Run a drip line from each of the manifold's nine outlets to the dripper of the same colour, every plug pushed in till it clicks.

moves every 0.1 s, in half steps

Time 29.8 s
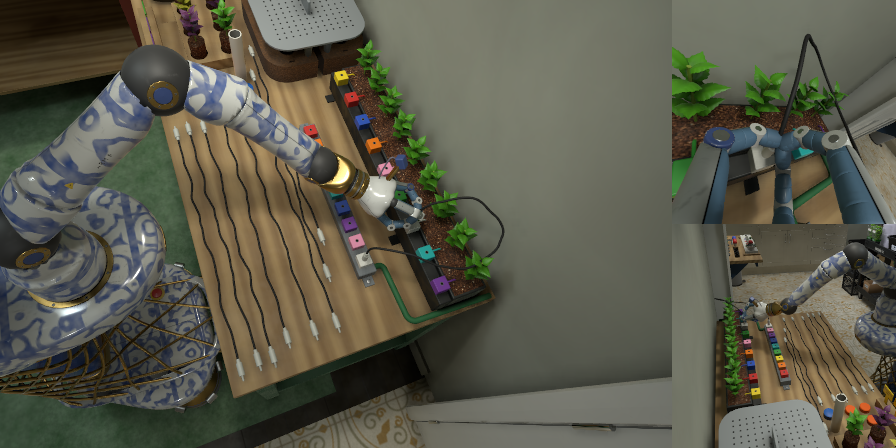C565 R565697350590537478476501403000t500489633i502500632m492503631e449621359

hold
hold
R500514497
R500520497
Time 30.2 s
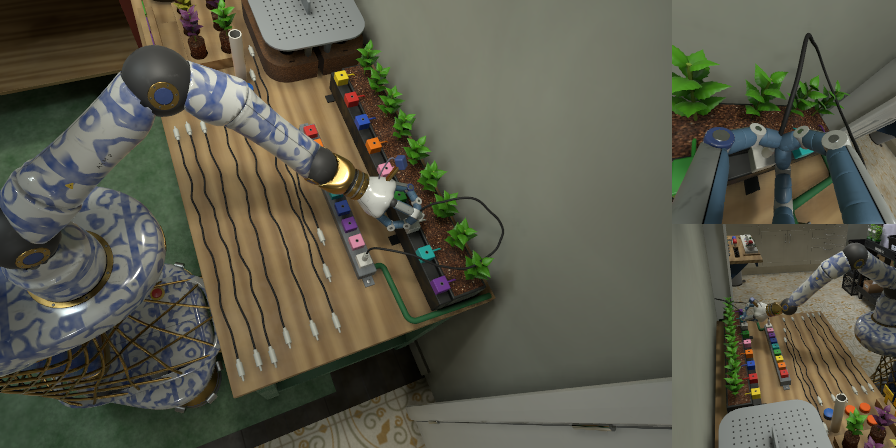C565 R565698350590537478476501403000t500490633i502500632m492503631e449621359

R500524497
R498526499
R501528498
R498526499499500502500t500519484i475487473m522488477
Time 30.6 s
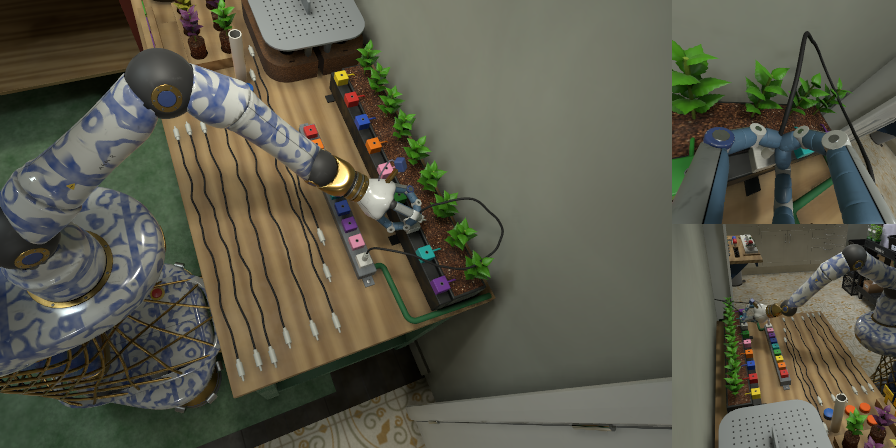C565 R565699350590537478476501403000t500490632i502500632m492503631e450622359

R498526499i475486472m523488476
R498524499t500520483
R498514499
R497506500
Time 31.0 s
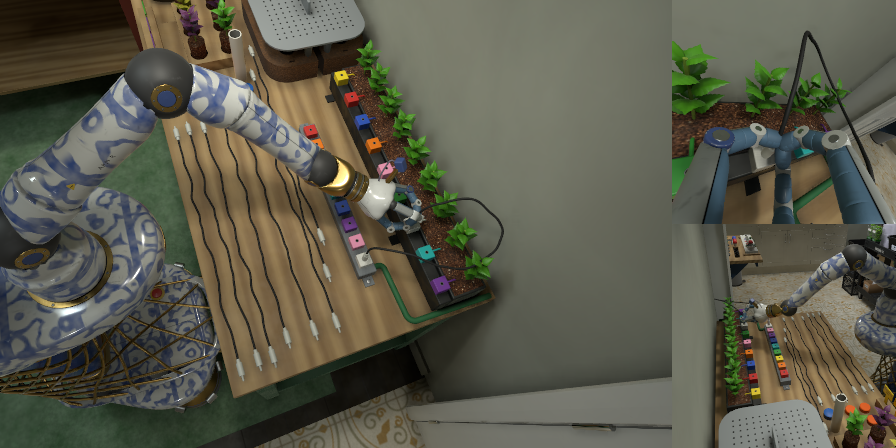C565 R565699350590537478476501403000t500490633i502500632m492503631e450622359

R497504500
hold
hold
R500504500t500517485i478488475m521489479
R502502501t500507492i492496489m510496490
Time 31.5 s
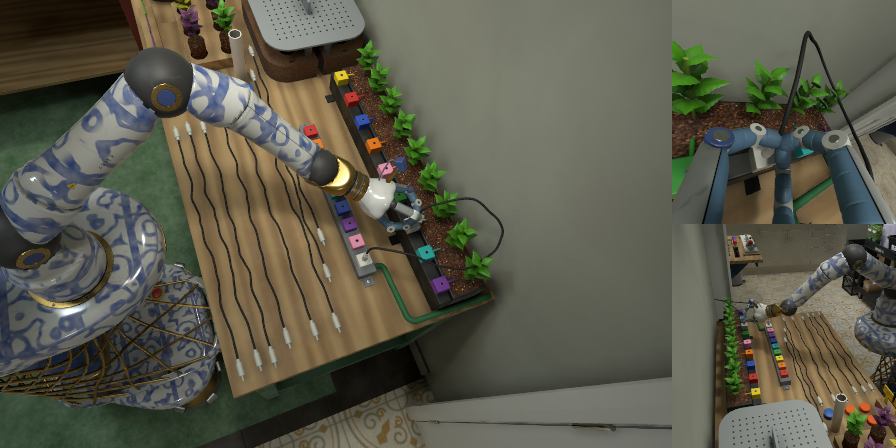C565 R565699350590537478476501403000t500489633i502500632m492503631e449622359

R497498500t500494498i510506499m495504499
R492492501t500490500i516510501m489507501
R482482504t500489502i518511502m489507503
R474476505t500493501i512507502m493504502
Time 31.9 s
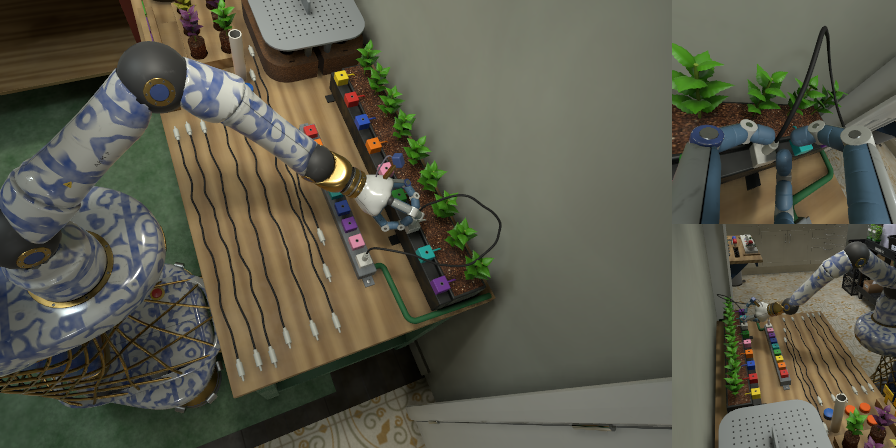C565 R562696351590537478476500403024t500479633i517510632m483510632e447620360

R467476508t500498500i505503501m497502501
R461476509502504501500i500500501
R460476507509514502500t500501500i499499500
R460478507517526500500
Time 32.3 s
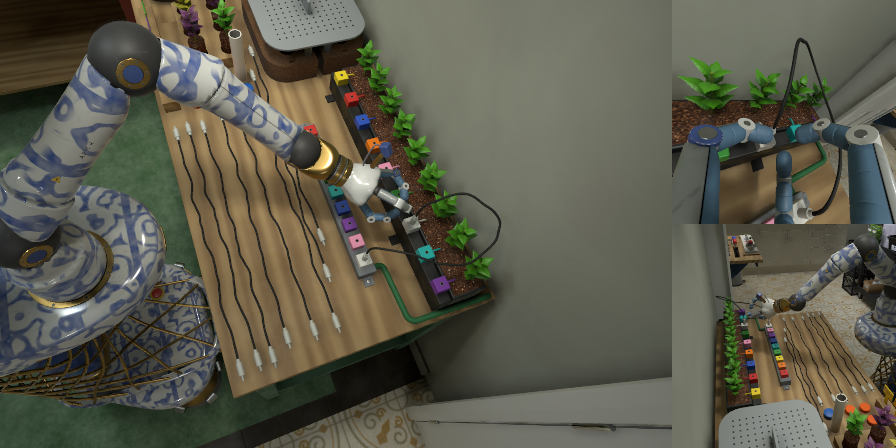C565 R555691352589539476472503404027t500478632i519511633m482511632e441613361

R459480502528540499500
R456484495536548499500
R457490488540552497500
R459494477541552495500
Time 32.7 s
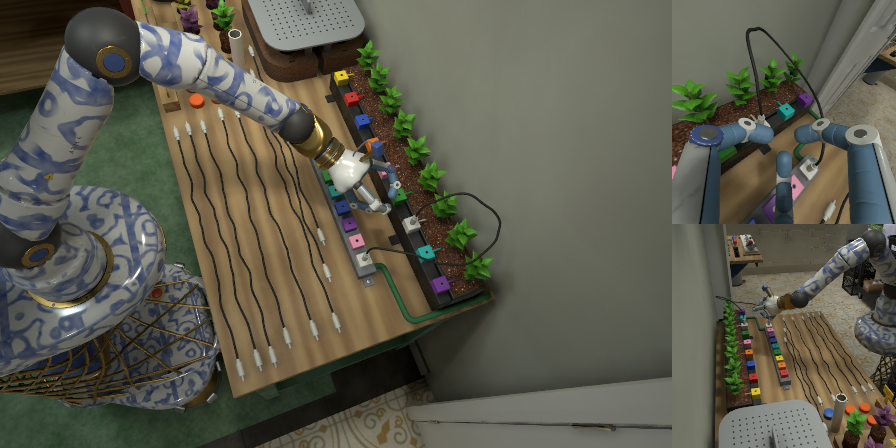C565 R544687350577547457440529425027t500479633i518511633m482511632e435609361

R464498471543552492500
R468504466544552491500
R474508461544554491500
R478512459546554489500
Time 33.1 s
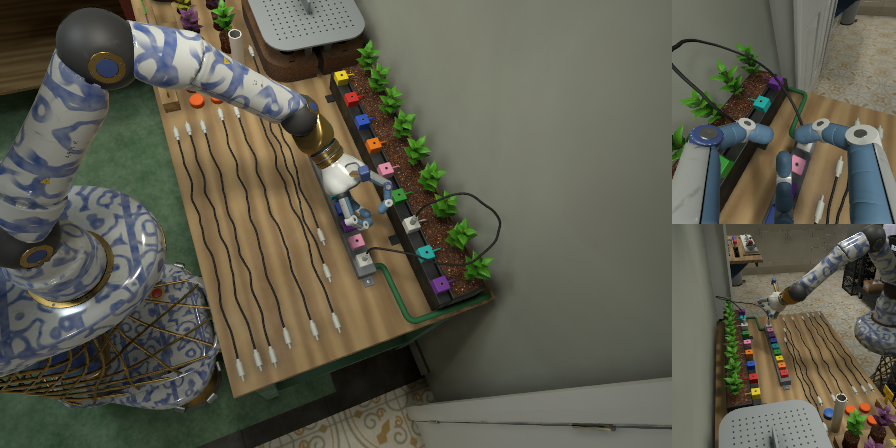C565 R537688342561559447422553467026t500479633i518510633m482511632e435605356

R481512456546554489500
R483512455546554489500
R483514455544556488500
R483514455545558486500
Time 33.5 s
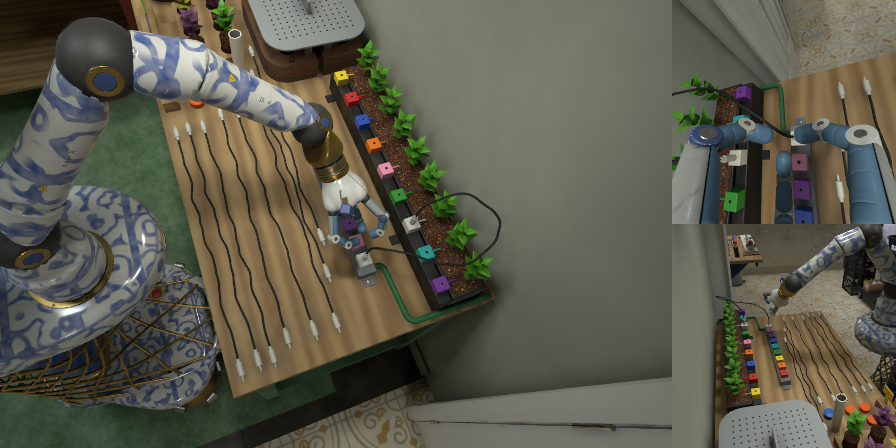C565 R533691332546572448425563521027t500479633i518510633m482511632e438603350

R482514454545560486500
R482514454544560488500
R483514455543562489500
R483514455542564491500
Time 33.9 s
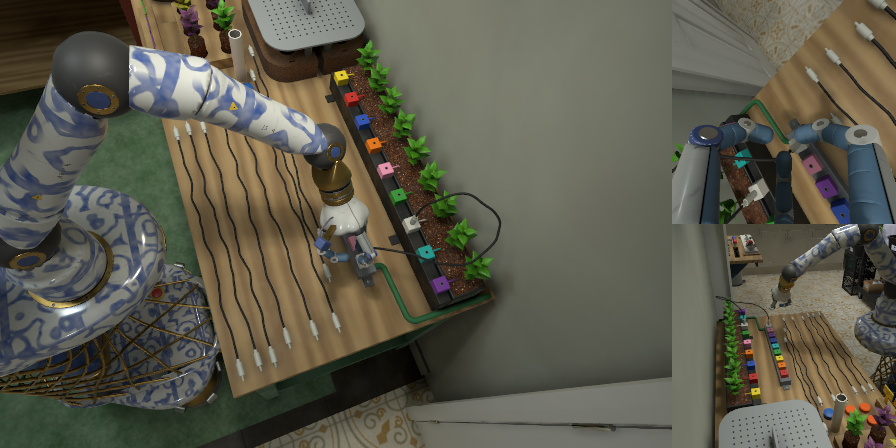C565 R529694323530585456453553570026t500479633i518510633m482511632e440601342

R482514454540566493500
R482516454539566491500
R482520454536568492500
R483524455535570496500
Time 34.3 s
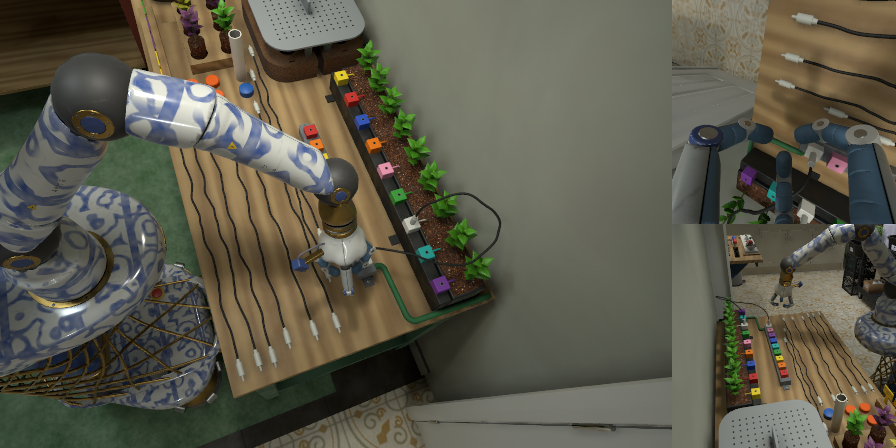C565 R524698313517594470500530595026t500479633i518510632m482511632e443601333

R485528459534570498500
R486532462531570498500
R487538468528572499500
R490542473524572501500
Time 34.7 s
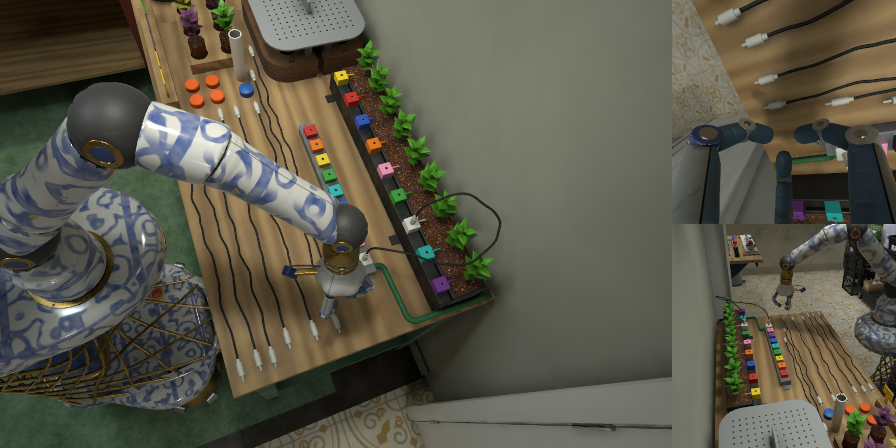C565 R522704307507599485545510589026t500479633i518510632m482511632e448603326

R491546478522572501500
R493550482519572501500
R496550489513564502500e525526496
R498550493510554503500e523526502
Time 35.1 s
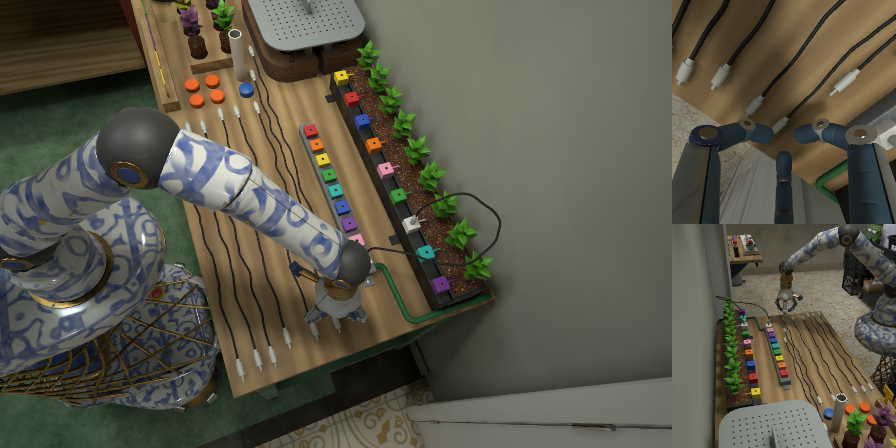C565 R520716303500600498586501551026t500479633i518510632m482511632e454609323

R498544499507540500500
R500536497503526500500
R500520500500512500500
hold
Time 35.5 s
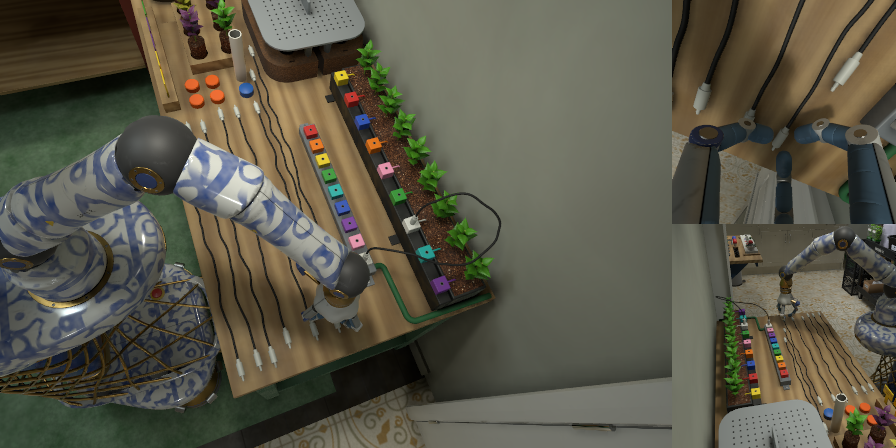C565 R520722303500600500594500535026t500479633i518510632m482511632e457613323

hold
hold
R507518500
R513534502
R512538504
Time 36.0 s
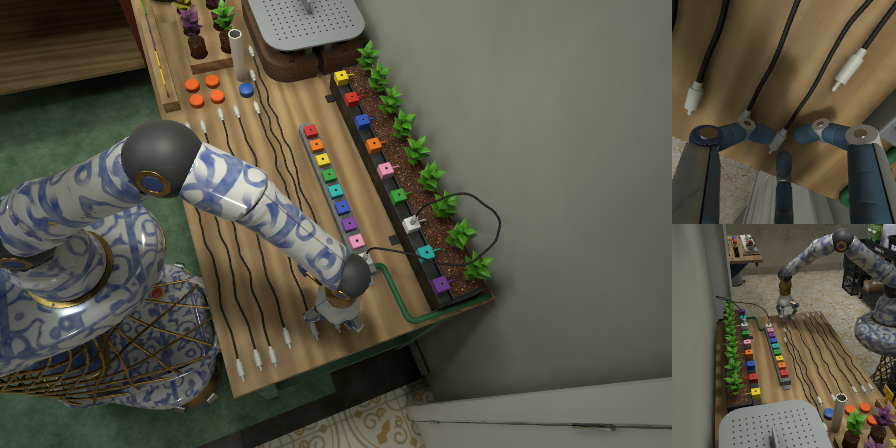C565 R521725304499600500593501535026t500479633i518510632m482511632e459616323

R508532503
R502528501
R502522501
R500512500
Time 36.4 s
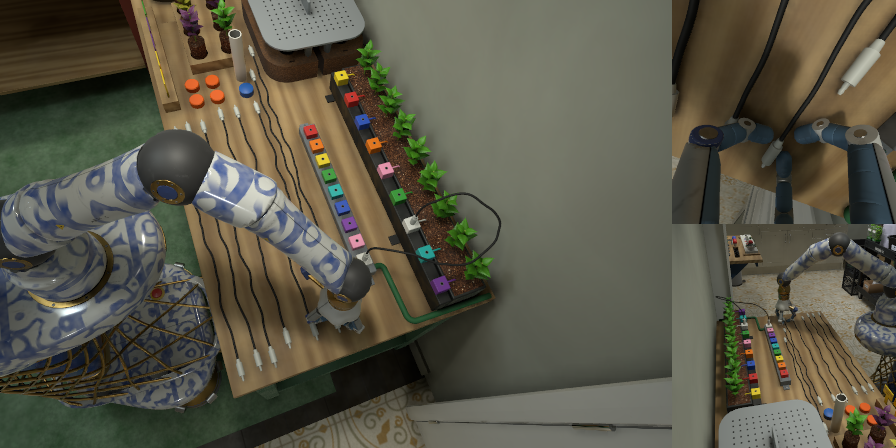C565 R523730304500600500593500536026t500479632i518510632m482510632e461619323

hold
hold
Rt500504501i496498501m504498501
hold
Rt500504500
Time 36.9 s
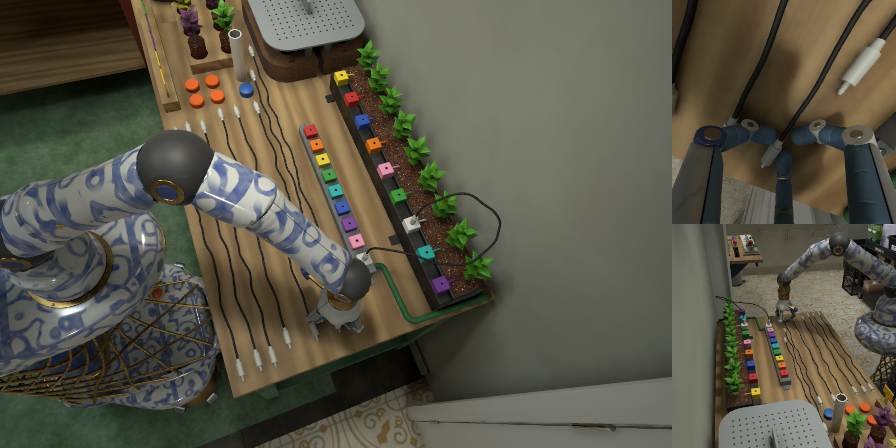C565 R523730304500600500593500536019t500482633i515509632m485509632e461619323

Rt500504500i496498500m504498500
Rt500504500i496498500m504498500
Rt500499500i496498500m502499500
Ri496498500m499500500
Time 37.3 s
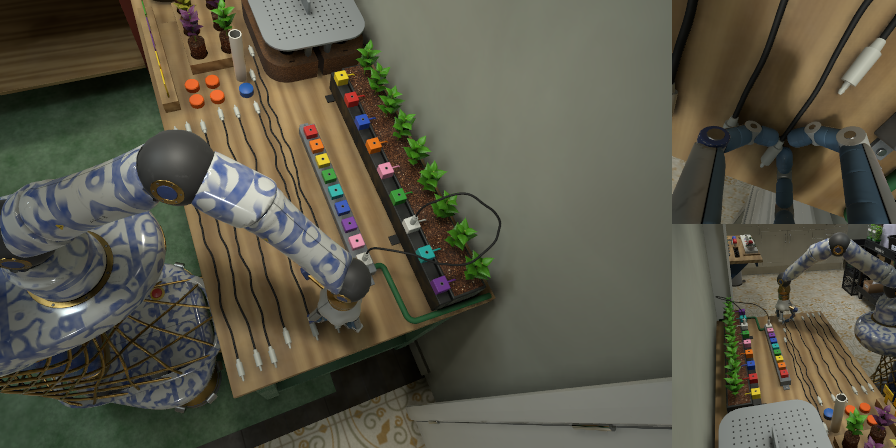C565 R523730304500600500593500536013t500484632i511506632m487508632e461619323

Ri496498500
Ri496498501
Ri497498501
Ri497498501
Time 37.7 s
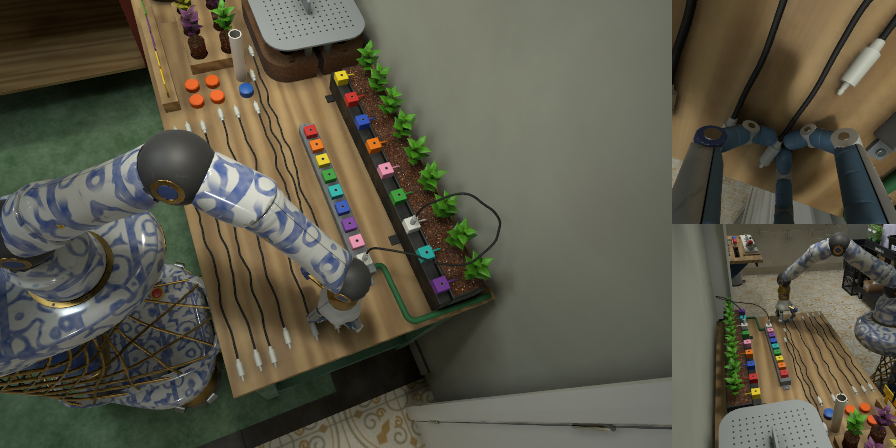C565 R523730304500600500593500536011t500483632i507504632m486508632e461619323

Ri496498501
Ri496498501
Ri496498501
Ri496498501
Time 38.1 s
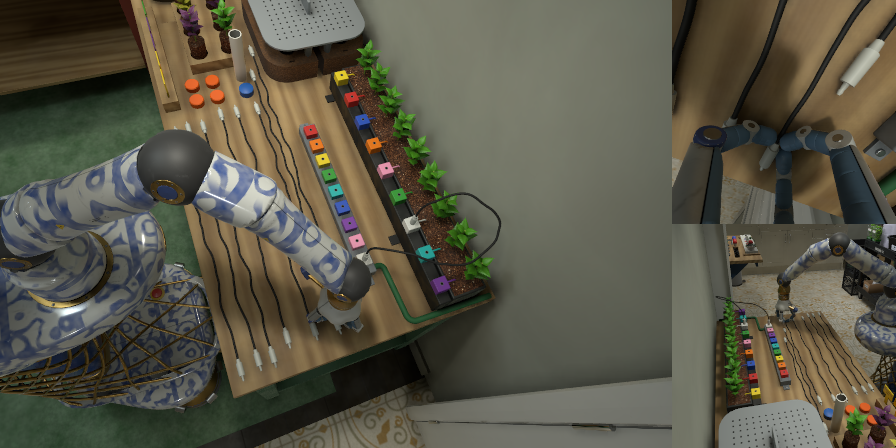C565 R523730304500600500593500536009t500483632i503502632m486508632e461619323

Rt500504499i496497497m505498498
Rt500512493i487492487m515492489
Rt500519487i480488476m523487480
R500500500t500520485i478486473m522487479
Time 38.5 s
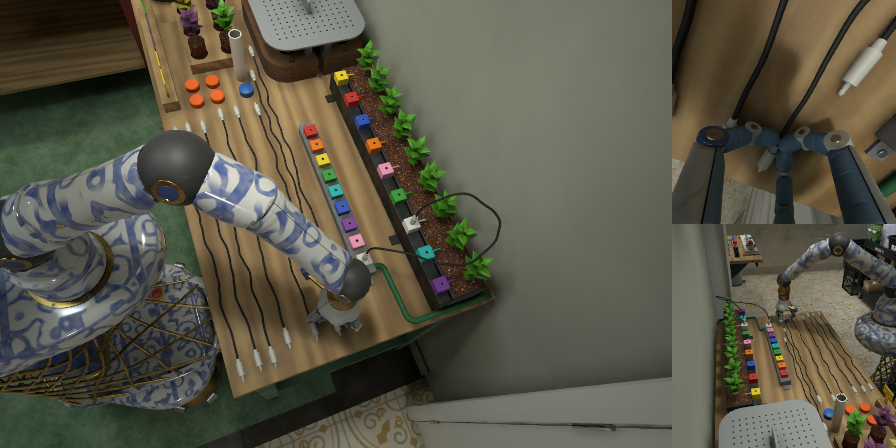C565 R522731304500600500593500536001t500486631i502501631m492505630e462620323

R500490500t500519486
R500476500t500516489i480488479m517490484
R500462500t500513493i483490486m513492489
R500454500500506497500t500509495i488492490m509494493
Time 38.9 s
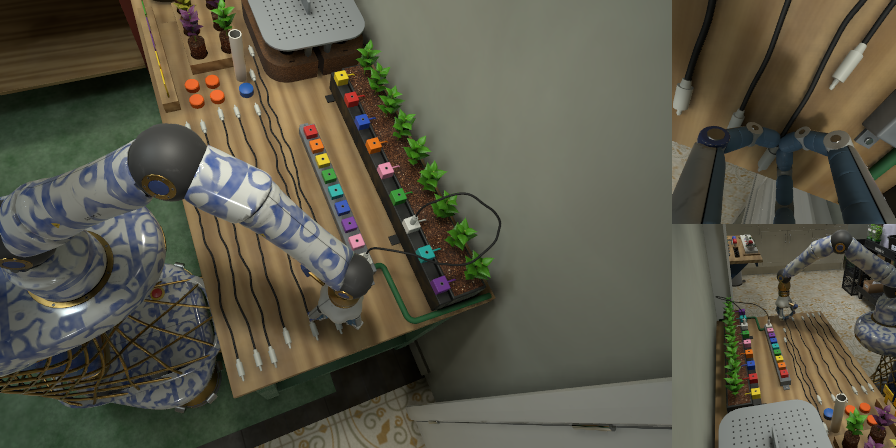C565 R523724304500600500594500535001t500487632i502502632m492506631e460617323

R498450499497518490500i487492490
R497450500497528483500t500510494
R497450500498536479500
R499452502499540477500
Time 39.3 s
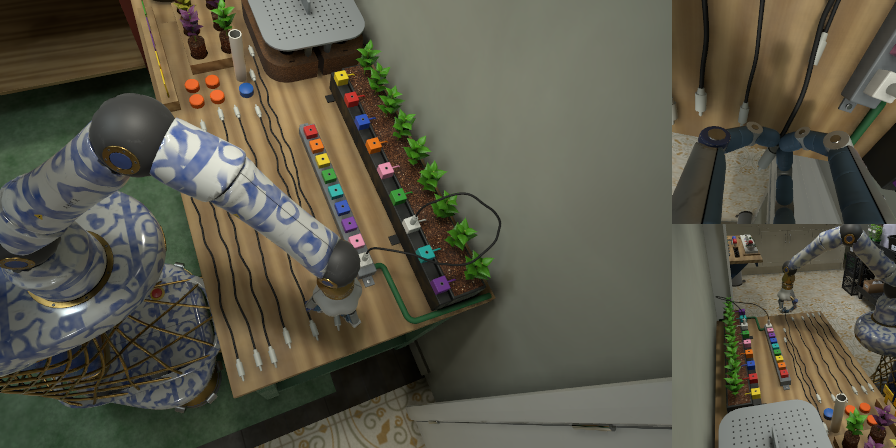C565 R522713304513599497598487513002t500486632i502502632m492506631e452607326

R499452504501540476500t500511493i486491487m511493491
R500452507505538474500t500513491i483489484m514491488
R500454513507538473500t500515489i481488481m516490485
R502458521507538473500t500515490m515490486
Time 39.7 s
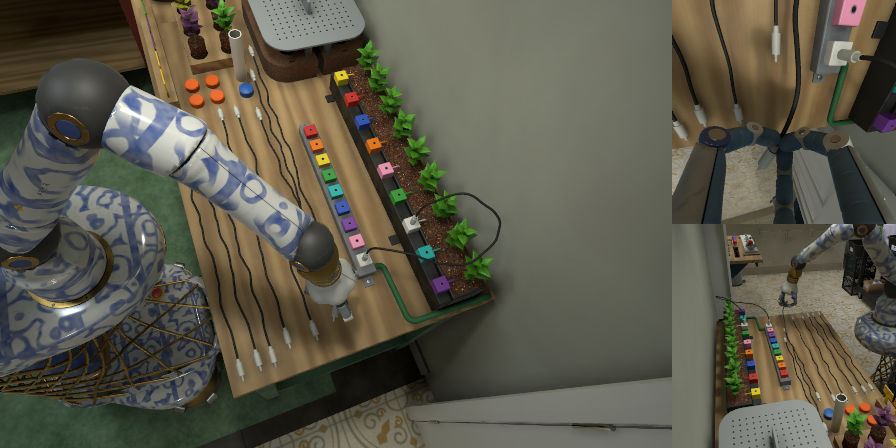C565 R523702306531595495593468483001t500487632i502502632m492505631e441598329

R504462528510538473500t500511493i485491487m511493490
R505470536513536472500t500513491i483489484m514491488
R507478540516534472500t500515489i481488481m516490485
R508486546517534470500t500517487i479487477m518489482
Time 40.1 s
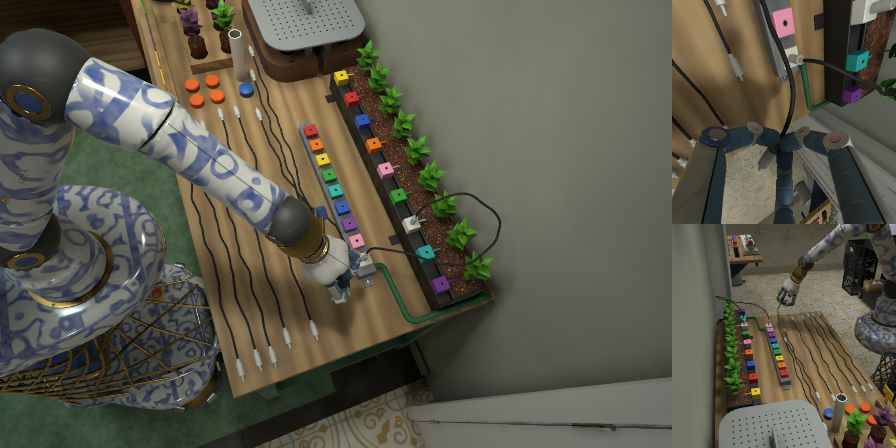C565 R525696313546588494579455459001t500487632i502502632m492505631e432593333

R509494549519534471500t500514491i482489483m514491487
R510500550521532471500t500511493i485491487m511493490
R510504550524530471500t500513491i483489484m514491488
R508506546526530472500t500511493i485490487m511493490
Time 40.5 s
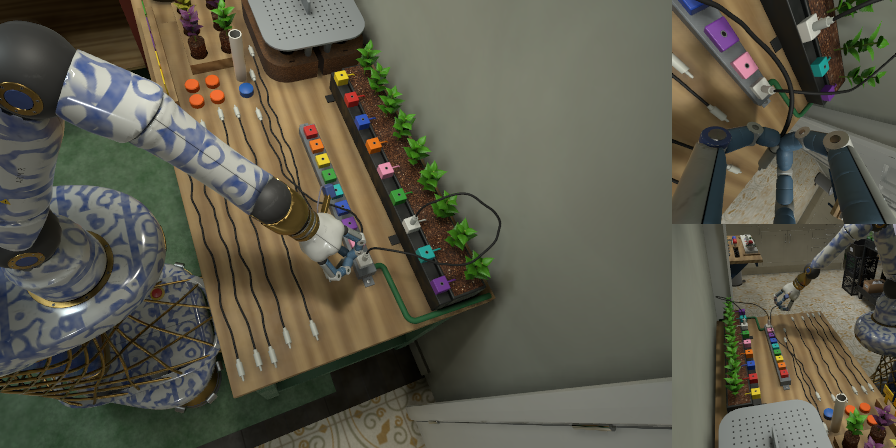C565 R527694325565576493552450431001t500487632i502502633m492506632e429591333

R510508547529528471500i486491487m511493491
R514508548531526471500i486491488m510493491
R518510546533524469500i485490486m512492490
R521518545534522471500t500514491i483489483m514491487
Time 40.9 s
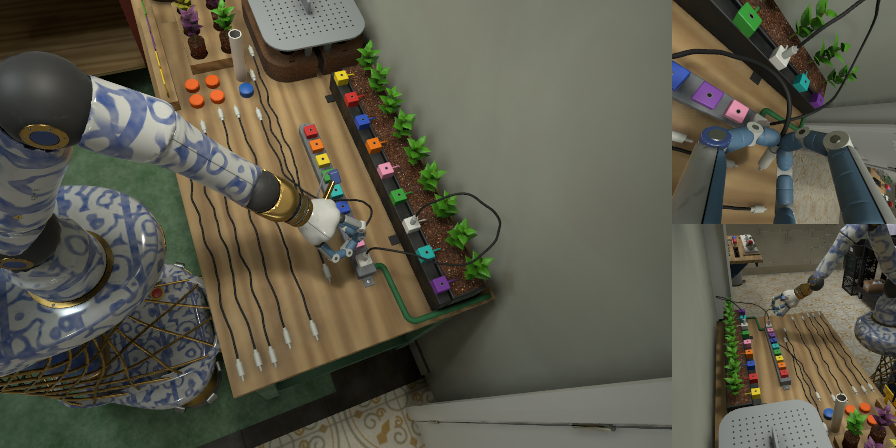C565 R531696335578562495526460412001t500487633i502502633m492506632e434593325

R526522539537520470500t500516489i480488480m516490485
R530528530539518471500t500517487i478487477m518488482
R532534524540516470500t500519485i476485473m521487478
R531534515537514473500t500521484i475484470m522486476
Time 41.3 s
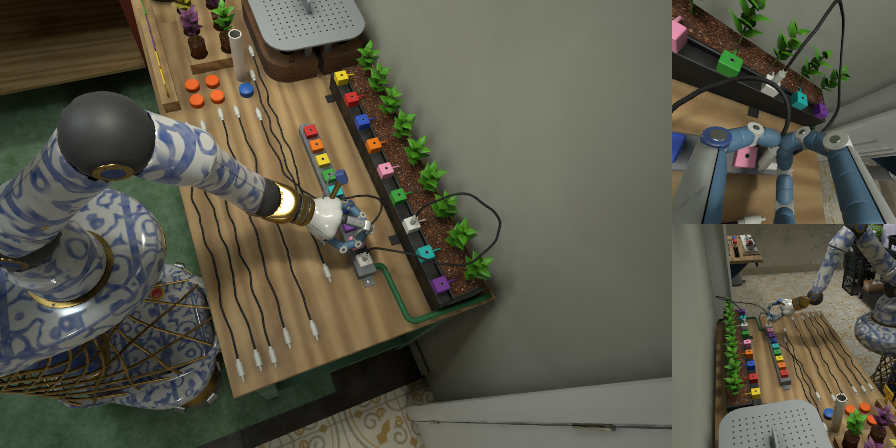C565 R538701342589545499507484402001t500487632i502502633m492505632e447602321

R525530506531510478500
R516520499521506485500
hold
Rt500517487i477486476m519488481
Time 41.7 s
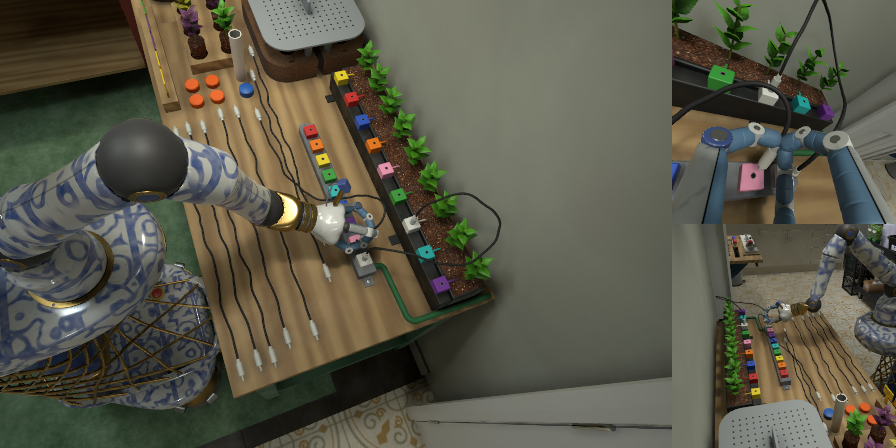C565 R541704342593538500502496400000t500488632i502502633m492505632e454609319

Rt500514490i481488482m515490486
Rt500510493i486490488m511493491
R500502500501500498500
hold
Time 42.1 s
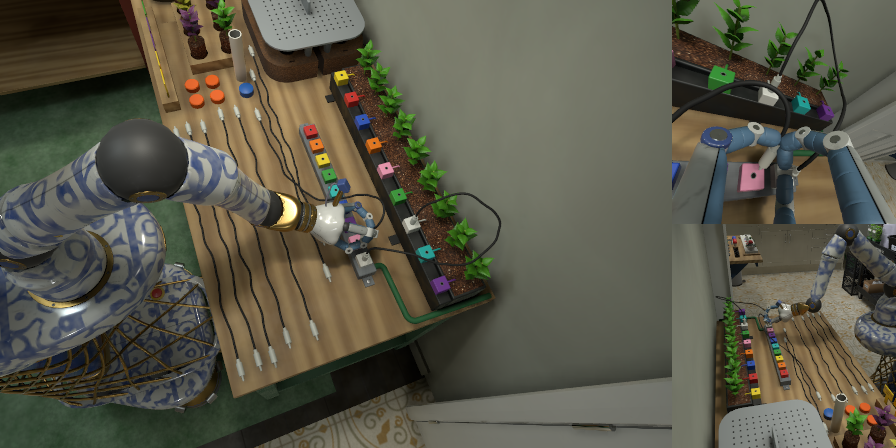C565 R541704342593537500502497400001t500487633i502502633m492506632e454609319

hold
hold
R497508500502500501500
R496512499
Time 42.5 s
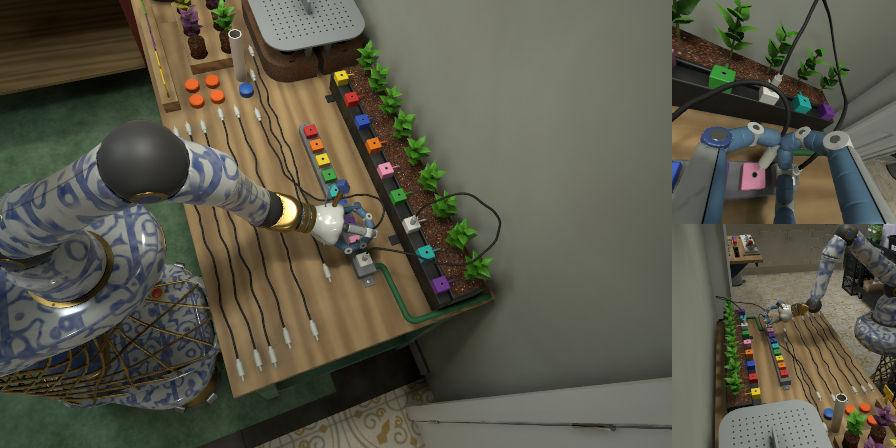C565 R540705342593538501502497400001t500487633i502502633m492506632e455610318

R496512499503502500500
R494512501504502501500
R496512502
R500512500
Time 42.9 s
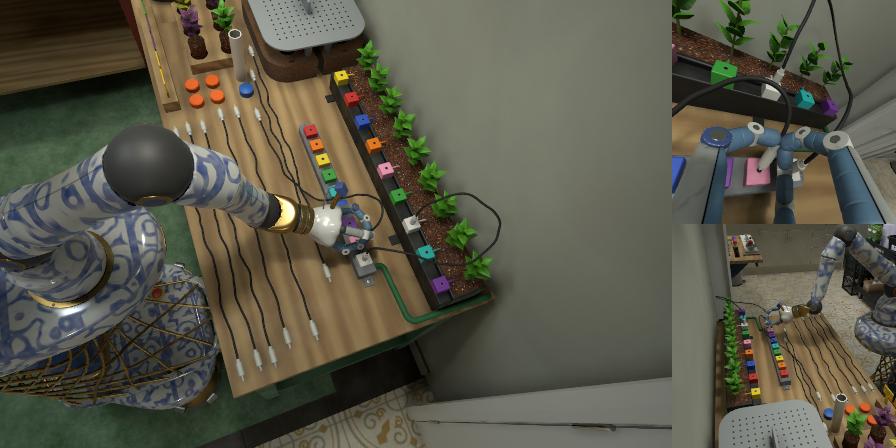C565 R540707342593538500501499400001t500487633i502502633m492506632e456611318

R500510500
R498510499
R493506500
R490504500
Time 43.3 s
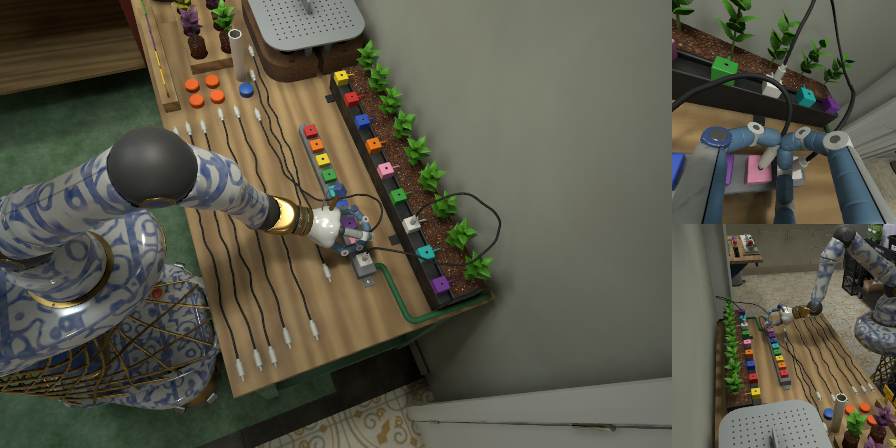C565 R539708342593538500501499400001t500487633i502502633m492506632e457612318

R486504502t500512492i484490486m512492489
R484504501500500500500t500514490i482488482m515490486
R483506500t500516488i480487479m517489483
R486506499t500518487i478486476m519488481
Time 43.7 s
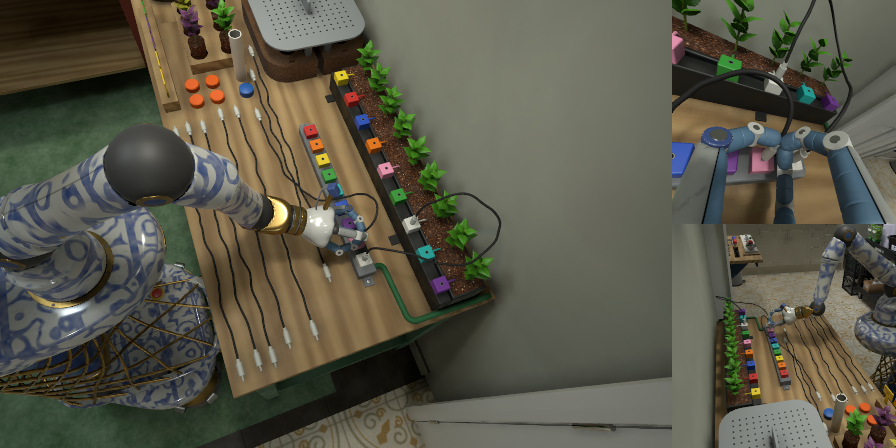C565 R536708342593537500501499400001t500487633i502502633m492506632e456611318

R490506500t500519485i476485473m521487478
Rt500521483i474484469m523486475
Rt500519484i476485472m521487477
Rt500517487i478486477m519488481
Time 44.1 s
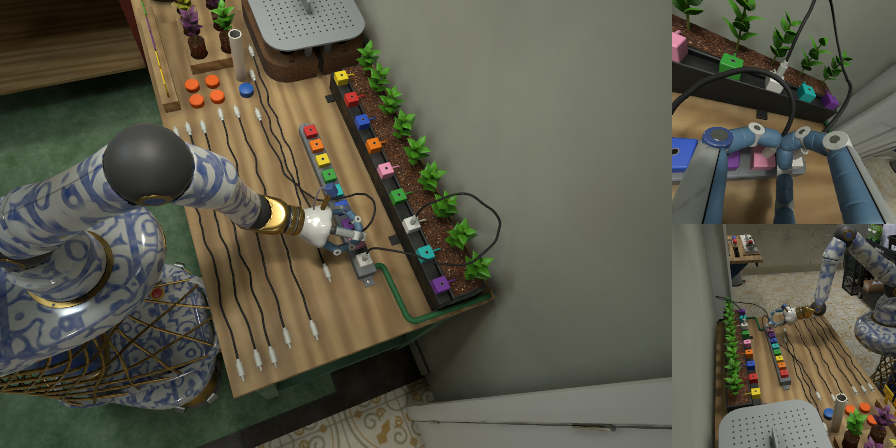C565 R535708342593537500501499400000t500488633i502502633m492505632e456611318

Rt500515489i481488481m516490485
Rt500512491i484489484m513492488
R500510500t500510493i487491488m510493491
R500516500t500507495i490493492m507495494
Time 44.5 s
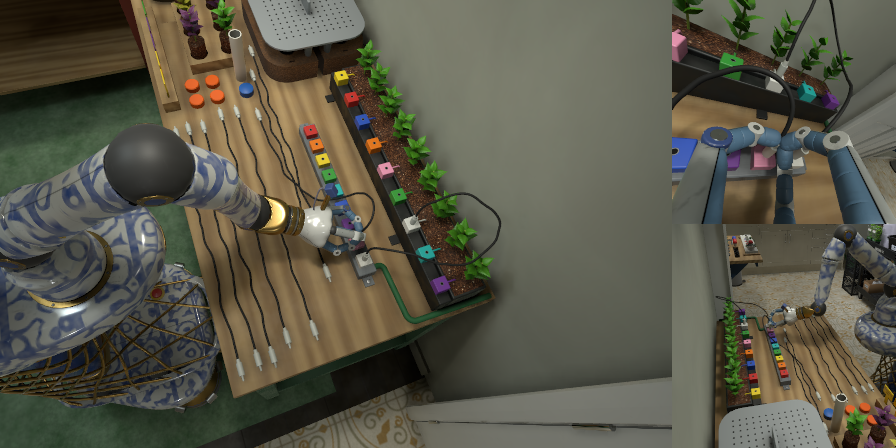C565 R535709342593537500501499400001t500487633i502502633m492506632e456611318

R500520500t500505497i493495495m503497497
R500524500
R500526500
R500522500
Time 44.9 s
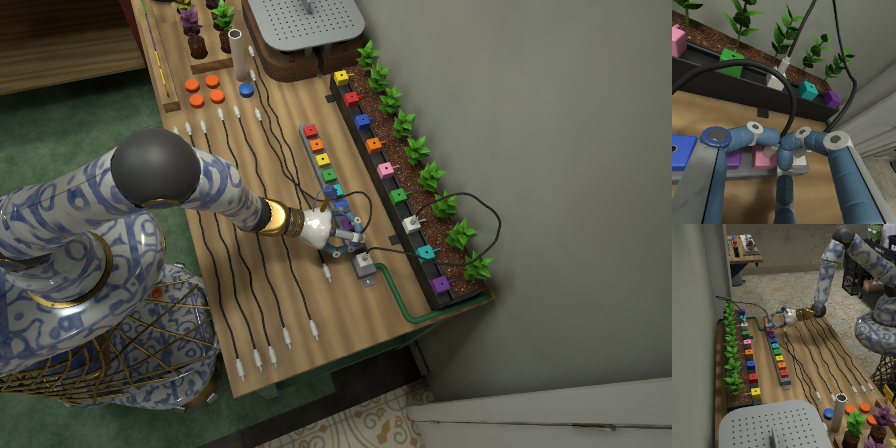C565 R535710342593537500501499400003t500486634i502503634m491506632e458613319

R500524500m505496496
Rt500507496i491494493m505495496
R502514501t500508496i489493493m505495496
R502502501t500508495i488493491m505494495
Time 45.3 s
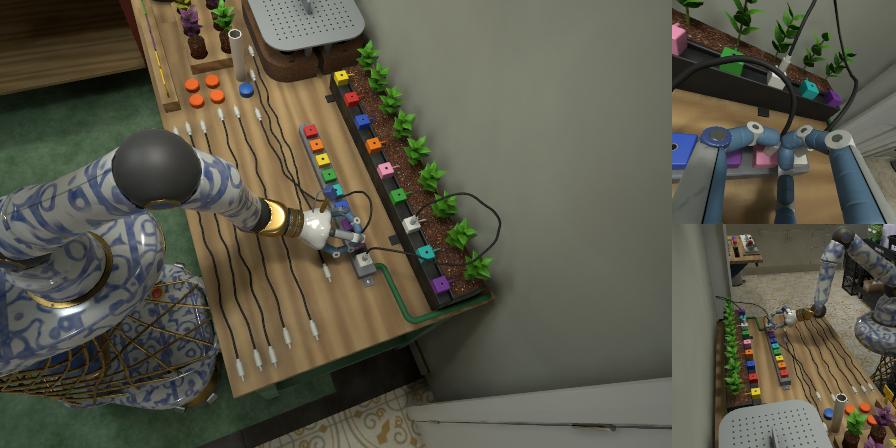C565 R535711342593537500501499400003t500486633i504503634m493507632e458614319

R502500501t500509495i487492491m506494495
R502502501t500508495i489493492m505495496
Rt500506497i491495495m503497498
hold
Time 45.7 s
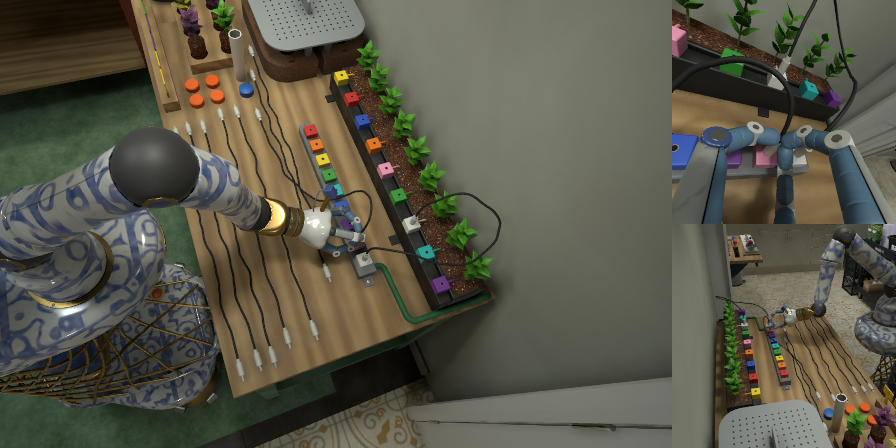C565 R535710342593538500501499400003t500486634i504503635m492506632e457613319

hold
Ri491494494
Rt500504497i494496495m501498498
R503504500t500499498i503501497m496501500
Rt500494499i512506498m491504501
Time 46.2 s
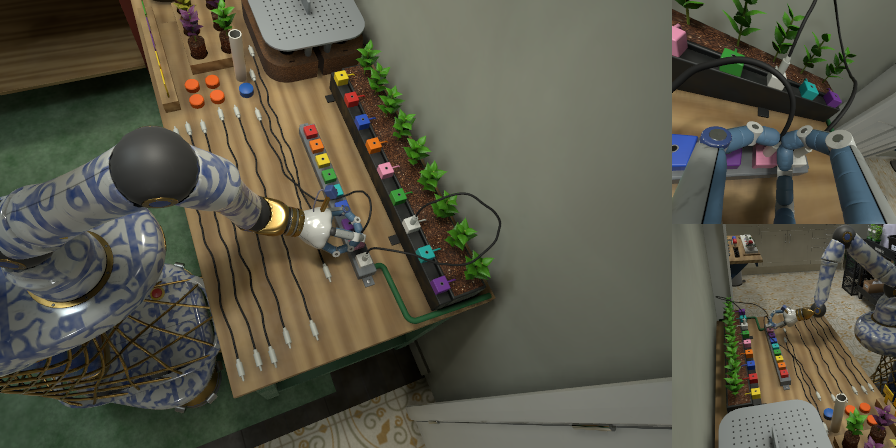C565 R535710342593538500501499400005t500486633i505504633m491507632e457613319

Rt500493500i514507499m490504501
Rt500493500i514507500m491504501
Rt500497499i507504500m496502500
hold
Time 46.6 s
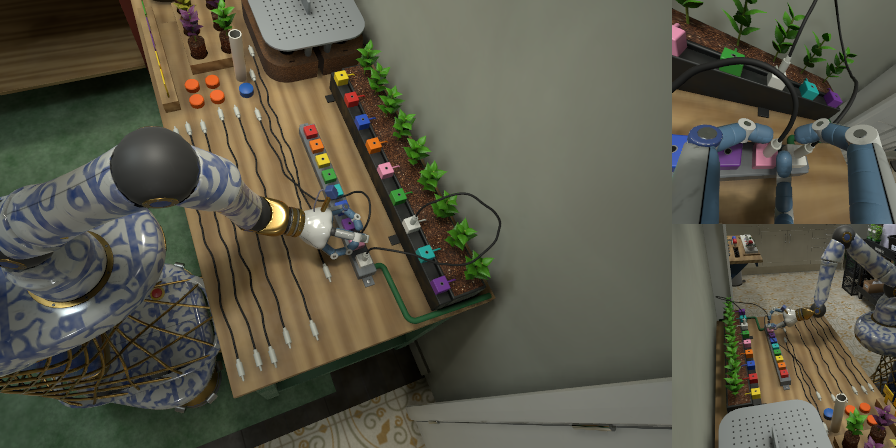C565 R535710342593538500501499400027t500478633i518510633m482511633e457613319

hold
R497498500i499500500
R493494500
R486488499
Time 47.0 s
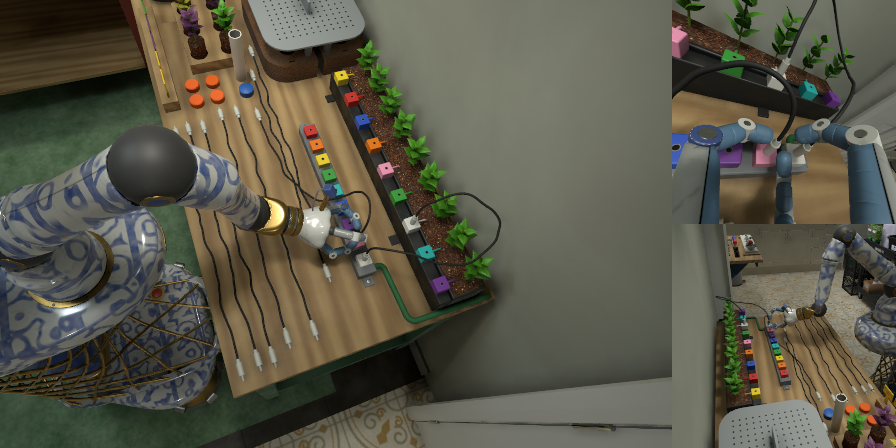C565 R534710342593538500501499400027t500478632i518511633m482511633e456612319

R477482501
R462474501
R446466502
R427460515500506503500
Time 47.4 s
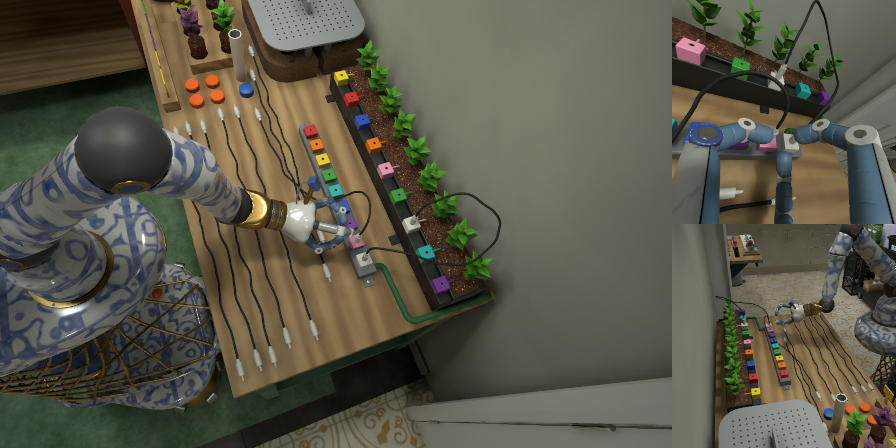C565 R524702342593538500500499400026t500479632i518511633m482511633e450605319

R411456536500516507500
R412462565502524511500e432450552
R425476594506530512500e452472562
R440490612512532511500e476496567
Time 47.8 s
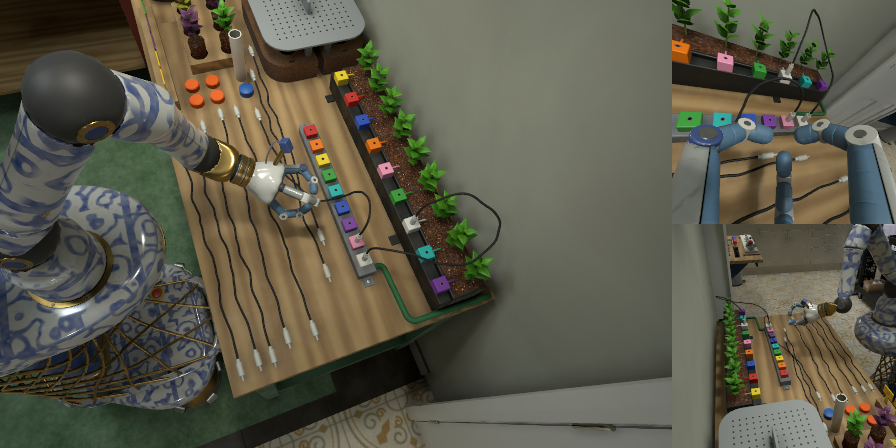C565 R508695355589544488486501401026t500479632i518511633m482511633e439596329

R448498621514532511500
R451502623519528511500
R454502623524526511500
R454502620529526511500
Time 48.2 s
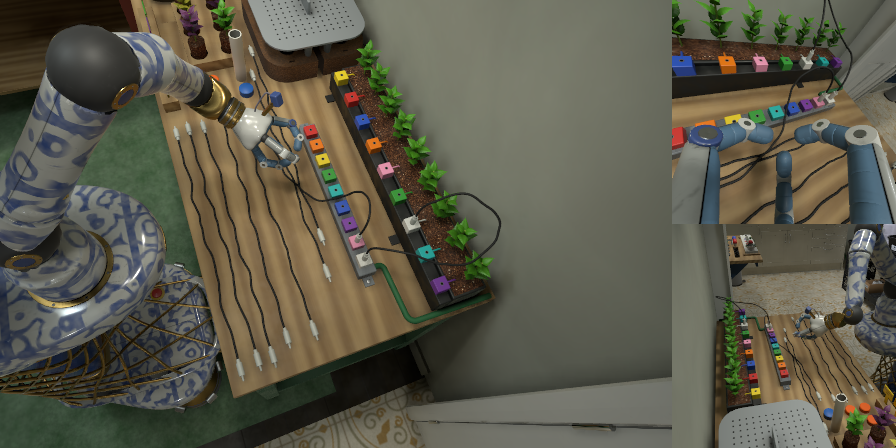C565 R497695381581554476464513408026t500479632i518511633m482511633e438601344

R452506619532524514500e507528545
R452510616534524518500e510528540
R451512613538524523500e508528536
R450516612539524529500e512530531
